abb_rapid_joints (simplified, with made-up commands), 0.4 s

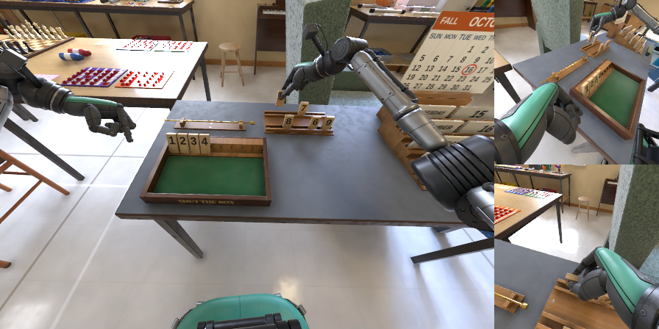R joints 86 33 -47 62 68 -60 33, 770 -188 100, 4 52 -85, 99 -11 -2, 2, tips 15 32 124, 17 55 125, 6 43 72, -10 40 63, -21 40 58. L joints 68 42 -21 66 97 -102 -10, 573 272 84, -53 -48 -70, -75 65 13, 0, tips 21 -44 81, 18 -48 125, 6 -43 74, -10 -40 66, -22 -39 60. Torso joints 115. Base. Head -5 33. Camera 221 -8 386, 63 -7 -77, -8 -100 3
T_ROB_R: MoveAbsJ [86.0,33.1,-47.5,61.9,68.2,-60.5,33.4], v10, fine, tool0;
T_ROB_R: g_MoveTo 1.7;
T_ROB_R: Set_thumb [15.3,32.3,123.8];
T_ROB_R: Set_index [16.6,54.7,125.2];
T_ROB_R: Set_middle [6.0,43.4,71.7];
T_ROB_R: Set_ring [-10.0,40.1,63.2];
T_ROB_R: Set_little [-21.1,39.8,57.5];
T_ROB_L: MoveAbsJ [67.8,41.9,-20.5,65.7,96.8,-101.7,-10.0], v10, fine, tool0;
T_ROB_L: g_MoveTo 0.0;
T_ROB_L: Set_thumb [21.0,-44.0,80.5];
T_ROB_L: Set_index [17.5,-48.1,124.7];
T_ROB_L: Set_middle [6.2,-43.2,74.3];
T_ROB_L: Set_ring [-9.6,-40.3,66.1];
T_ROB_L: Set_little [-22.0,-38.5,59.8];
Set_torso [114.7];
Set_base [0.0,0.0,0.0];
Set_head [-4.9,32.9];

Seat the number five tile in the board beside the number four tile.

T_ROB_R: MoveAbsJ [87.0,34.5,-49.2,75.2,67.7,-69.2,46.8], v200, fine, tool0;
T_ROB_R: g_MoveTo 0.0;
T_ROB_R: Set_thumb [16.6,43.7,120.5];
T_ROB_R: Set_index [18.0,45.4,121.6];
T_ROB_R: Set_middle [6.1,43.5,67.2];
T_ROB_R: Set_ring [-10.0,40.1,59.8];
T_ROB_R: Set_little [-21.0,39.9,54.7];
T_ROB_L: MoveAbsJ [67.7,41.9,-20.5,65.7,96.8,-101.6,-10.1], v10, fine, tool0;
T_ROB_L: Set_thumb [21.4,-44.3,80.6];
T_ROB_L: Set_index [17.1,-48.1,124.2];
T_ROB_L: Set_middle [6.2,-43.2,74.2];
T_ROB_L: Set_ring [-9.6,-40.4,66.0];
T_ROB_L: Set_little [-22.0,-38.6,59.7];
